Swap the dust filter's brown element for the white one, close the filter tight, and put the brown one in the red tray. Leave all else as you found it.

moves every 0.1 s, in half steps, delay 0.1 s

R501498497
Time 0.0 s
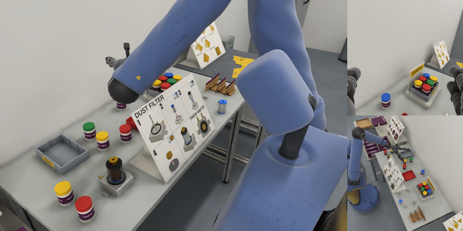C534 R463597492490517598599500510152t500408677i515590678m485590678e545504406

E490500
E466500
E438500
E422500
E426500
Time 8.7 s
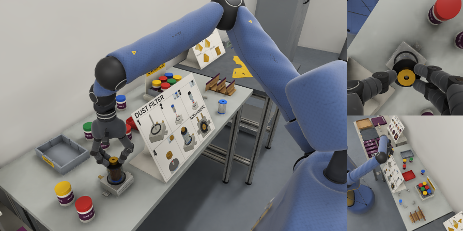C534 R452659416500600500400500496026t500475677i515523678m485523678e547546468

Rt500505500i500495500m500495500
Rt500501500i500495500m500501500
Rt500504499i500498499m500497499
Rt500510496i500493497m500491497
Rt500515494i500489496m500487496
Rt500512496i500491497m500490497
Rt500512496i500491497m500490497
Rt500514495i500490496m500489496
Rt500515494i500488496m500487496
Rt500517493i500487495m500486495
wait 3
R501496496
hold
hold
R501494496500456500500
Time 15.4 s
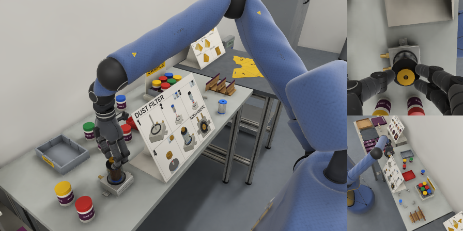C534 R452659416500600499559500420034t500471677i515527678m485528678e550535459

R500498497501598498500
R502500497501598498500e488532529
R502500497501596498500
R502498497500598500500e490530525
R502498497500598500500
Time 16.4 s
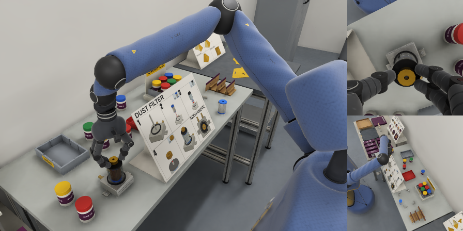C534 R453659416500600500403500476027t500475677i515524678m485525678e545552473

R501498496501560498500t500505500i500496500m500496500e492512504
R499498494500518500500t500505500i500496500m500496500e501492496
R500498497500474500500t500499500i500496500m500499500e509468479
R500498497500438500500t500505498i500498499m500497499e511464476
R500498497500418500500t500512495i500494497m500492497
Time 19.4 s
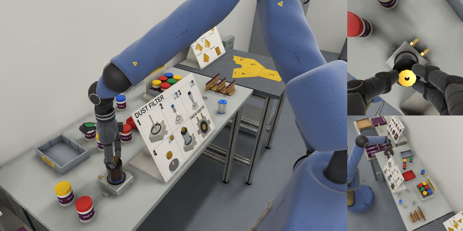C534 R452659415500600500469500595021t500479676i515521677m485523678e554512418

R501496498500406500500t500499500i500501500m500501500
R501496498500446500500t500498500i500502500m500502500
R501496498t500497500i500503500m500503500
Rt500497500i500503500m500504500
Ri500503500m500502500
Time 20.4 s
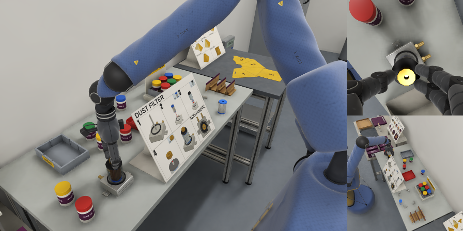C534 R452659416500600500489500599033t500471677i515527678m485527678e554515427

R498496493501602498500
R498498496500602500500
R498498499500604500500
R498500499501604498500e488528541
R500500497501602498500
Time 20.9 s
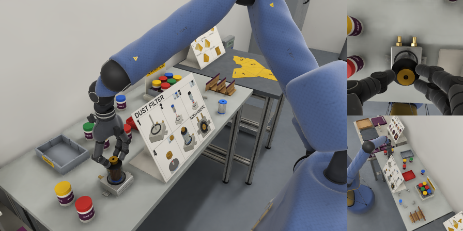C534 R452658416500600499571500570034t500471677i515527678m485527678e553522442

R500498497501602498500
R500498500501602498500e488532541
R500498500501602498500
R500498497501602498500
R500500497501598498500e488532534
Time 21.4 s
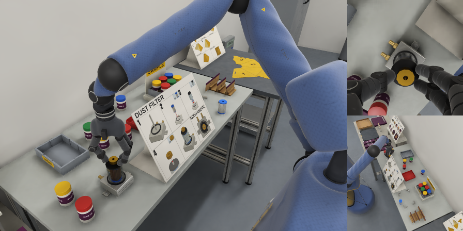C534 R452658416500600499598500479034t500471677i515527678m485527678e551531454

R500500500500598500500
R501498498501598498500e490530533
R501498498501598498500
R501498496501598498500
R502500497501596498500e489532527
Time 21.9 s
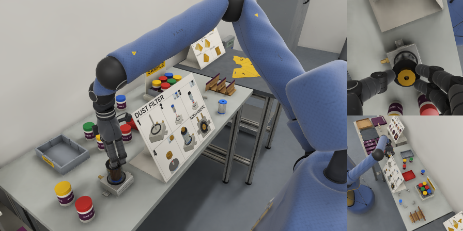C534 R452658416500600499539499408034t500471677i515527678m485527678e549539463

R501498498501596498500
R502498497500598500500e491530524
R502498497500598500500
R502498497501594498500
R501498496501592498500e486528517
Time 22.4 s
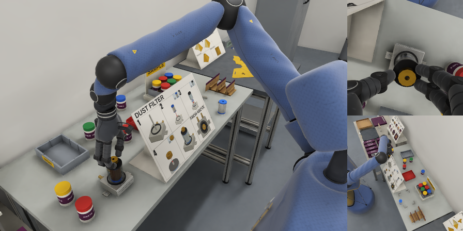C534 R452658417500600500450500414034t500471677i515527678m485527678e547547470

R501500496501594498500
R501498496500594500500t500505500i500496500m500495500e489528517
R501500496500592500500
R501498496501590498500t500505500i500496500e490526513
R501498496500558500500t500505500i500496500m500495500e495510503
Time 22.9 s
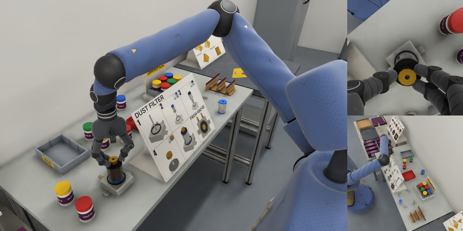C534 R453658416500600500401500485025t500476677i515524678m485523678e544554474

R500498497500516500500t500505500i500501500e503488492
R500496497500470500500t500501500i500501500m500499500e510466477
R500498497500434500500t500506498i500495499m500496499
R500498497500418500500t500512495i500490497m500492497e509474482
R500498500500410500500t500517493i500486496m500487495
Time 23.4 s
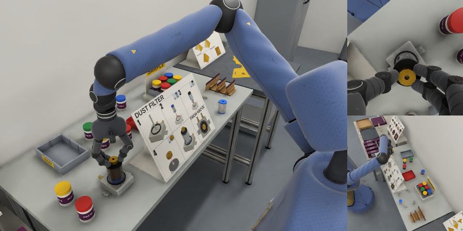C534 R453659416500600500411500454020t500479676i515522677m485521678e547547469

R498496499500408500500t500516493i500489496e506474482
R500496497499412502500t500517493i500488496m500486495
R500496497500416503500
R500496497500414500500
R500496497500408500500
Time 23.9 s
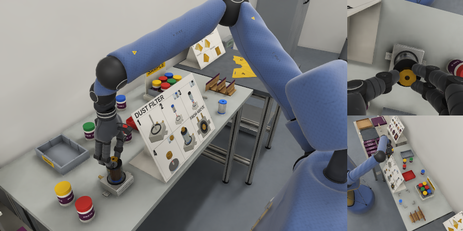C534 R452659417500600500477500403018t500480676i515521677m485520678e548540465

R499496494500404500500
R501496496502400501500
R501496496500400500500e506474469
R501496496500402500500
R502496494499402502500e506472467
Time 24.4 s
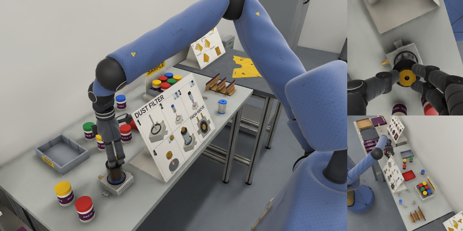C534 R451659416500600500565500424018t500480676i515520677m485520678e550533457

R502496494499402502500
R502496494500402500500
R504496495500402500500e503472461
R504496495500400500500
R504496495502398501500
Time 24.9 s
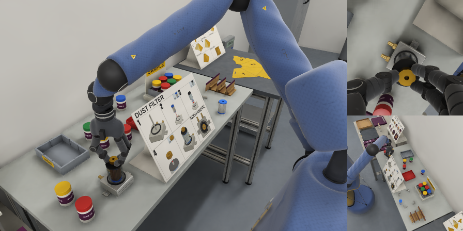C534 R451659416501600500598499520018t500479676i515520677m485519677e552525446

R502496497499396502500i500491497m500488496e506474457
R502496497499398502500
R504496495500398500500
R504496498500396500500
R504496498500396500500e503478451
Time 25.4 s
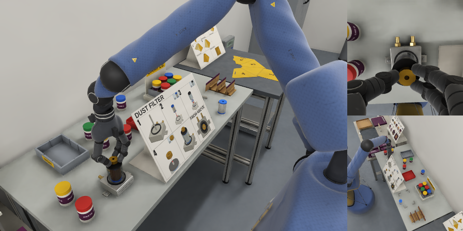C534 R452659415500600500546500589018t500479676i515520677m485520678e553518433

R504496498499398502500
R504496498499398502500
R503494500500398500500t500511496i500493498m500492497e499484446
R503494500502398501500t500502499i500498499m500498499
R501494498500406503500t500499500i500501500m500501500
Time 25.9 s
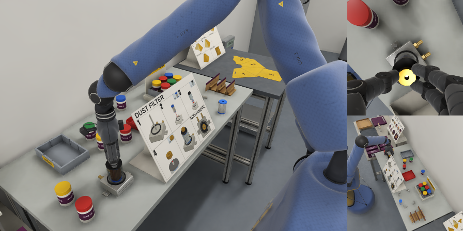C534 R452658415500600500450500587019t500479676i515521677m485520678e554512418

R501496498500446500500t500498500i500502500m500502500
Rt500497500i500503500m500503500
Rt500495500i500505500m500505500
Rt500495500i500505500m500506500
R500498497500500500500i500503500m500504500
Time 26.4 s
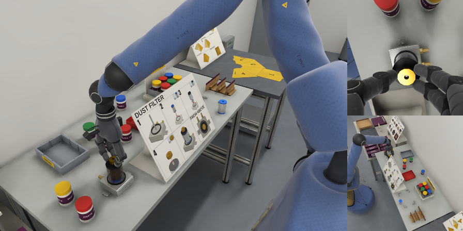C534 R452658416500600500431500573031t500473677i515526678m485526678e554511415

R500498497500524500500e496512540
R500498497500566500500e497526584
R500500500500594500500
R498500499500602500500
R498496496501602498500
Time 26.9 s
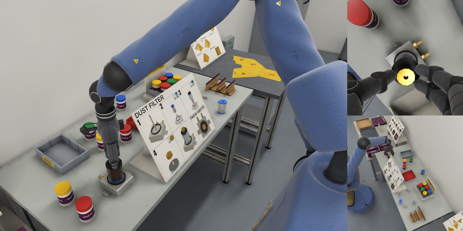C534 R452658416500600500497500600034t500471677i515528678m485528678e554516431

R498496493501602498500
R498498496501604498500
R498500499501602498500e488528544
R498500499500602500500
R500498497501602498500
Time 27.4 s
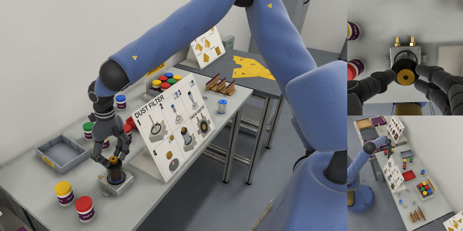C534 R452658416500600499576500565034t500471677i515528678m485528678e553524445

R500498500501602498500e487530539
R498500499501600498500
R500498497501598498500
R501498498501598498500e490532535
R500498500501598498500
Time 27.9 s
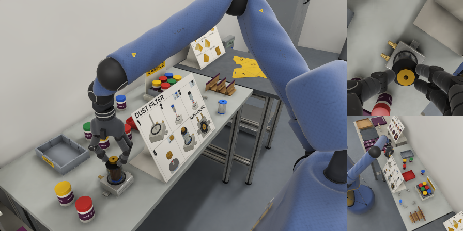C534 R452658416500600499596500474034t500471677i515528678m485528678e551532456

R501500498501598498500e489532530
R501500498501598498500
R502498497502598501500
R502498497500598500500e491530528
R501498498501598498500
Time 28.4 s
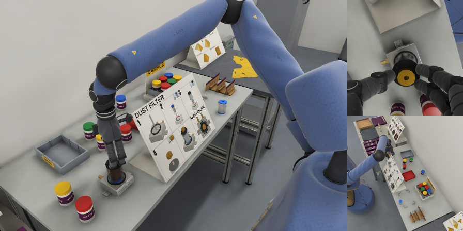C534 R452658417499600499535500406034t500471677i515528678m485528678e549540465

R501498496501598498500
R502500497501598498500e489534524
R501500498500596500500
R501498496500594500500e490528520
R502498494501592498500
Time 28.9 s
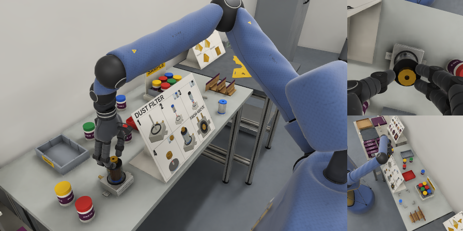C534 R452658416499600500445499417034t500471677i515528678m485528678e546549471

R501498496501592498500
R501500496500594500500t500505500i500496500m500495500e491530518
R501498496500594500500
R501498496500584500500t500505500i500496500m500495500e491522511
R500498497500544500500t500505500i500496500m500495500e497502500
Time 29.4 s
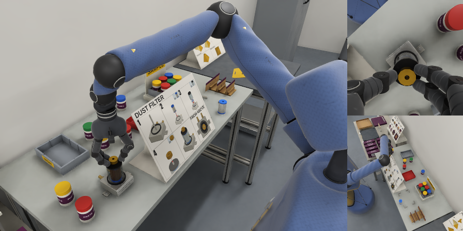C534 R452658416500600500401500489025t500476677i515524678m485524678e544555475

R501498496500500500500t500505500i500496500m500495500e506478487
R501496496500458500500t500499500i500501500m500495500e510464477
R501496498500428500500t500505498i500498499m500497499
R500498500500414500500t500512495i500492497m500492496e508476483
R500498497500410500500t500518493i500487496m500487494
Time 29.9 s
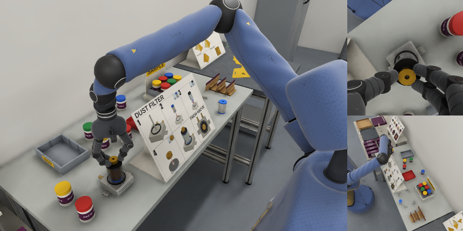C534 R452658416500600500414500449021t500479676i515522677m485521678e547547470

R500496497500406500500m500486495e508476481
R500496497500402500500i500488496
R500496497499404502500
R501496496499410502500
R501496496500414500500
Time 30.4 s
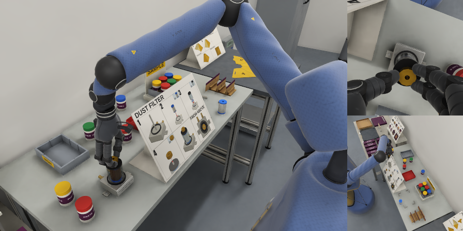C534 R452658417500600499486499401019t500479676i515521677m485521678e549541465

R501496496500412500500
R501496496500406500500
R502496494500402500500e505472471
R502496494500402500500
R504496495499402502500
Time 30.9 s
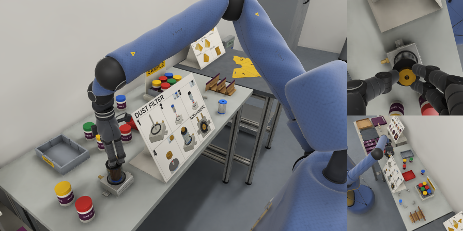C534 R451658416500600500569500428019t500479676i515521677m485520678e550534457

R504496495499402502500e508472468
R502496497500402500500
R504496495502400501500
R502496497500398500500e505472461
R502496497500396500500
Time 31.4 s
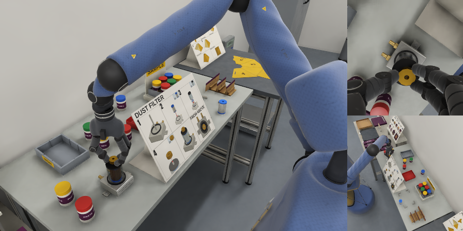C534 R451658416500600500599500515019t500479676i515520677m485520678e552526447

R502496497500396500500
R504496498499398502500e505474455
R504496498499398502500
R504496498500396500500
R501496498500396500500
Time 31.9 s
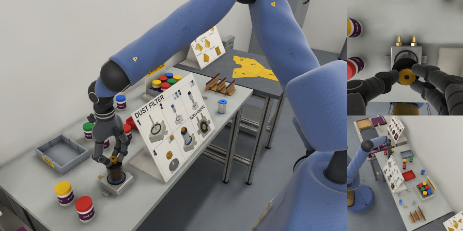C534 R452658415500600500541500591019t500479676i515521677m485519678e553518434

R501496498500398500500
R503496500500398503500e502480446
R501496498500396503500t500509497i500495498m500494498
R501494498500398500500t500501500i500499500m500500501
R501494498500418500500t500498500i500501500m500501500
